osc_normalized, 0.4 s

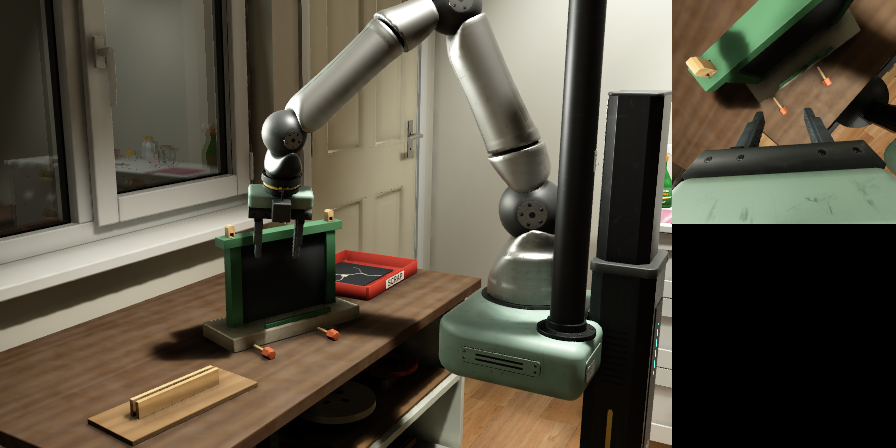R 433 232 196, 20 -14 -97, -76 -64 -6, 57. Camera -326 1251 515, 52 -83 -21, -85 -53 0

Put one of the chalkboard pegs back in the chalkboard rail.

[-0.029, 0.193, -0.592, -0.142, -0.069, 0.635, 0.04]
